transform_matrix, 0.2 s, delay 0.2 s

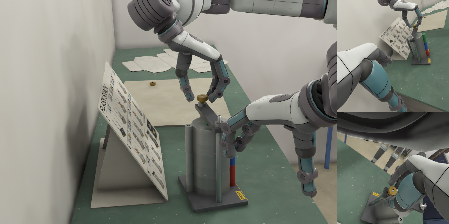R 621 82 246, 0 3 -100, -100 -6 0, 32, tips 21 32 153, 33 84 154, 9 85 155. L 552 502 262, 3 -23 -97, -66 73 -19, 119, tips 22 14 152, 30 -130 154, 6 -130 154. Base. Camera 734 1163 620, -3 -93 -36, -100 4 -4
right matrix: 0.056 -0.998 0.002 0.621 -0.998 -0.056 0.028 0.082 -0.028 -0.003 -1.000 0.246; gripper: 0.032; thumb: 0.021 0.032 0.153; index: 0.033 0.084 0.154; middle: 0.009 0.085 0.155
left matrix: -0.753 -0.658 0.026 0.552 -0.645 0.730 -0.227 0.502 0.130 -0.188 -0.974 0.262; gripper: 0.119; thumb: 0.022 0.014 0.152; index: 0.030 -0.130 0.154; middle: 0.006 -0.130 0.154
base: 0.000 0.000 0.000

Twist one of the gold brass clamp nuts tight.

right matrix: 0.151 -0.988 0.006 0.620 -0.988 -0.151 0.010 0.082 -0.009 -0.007 -1.000 0.246; thumb: 0.022 0.033 0.153
left matrix: -0.753 -0.658 0.027 0.551 -0.645 0.729 -0.227 0.501 0.130 -0.188 -0.973 0.262
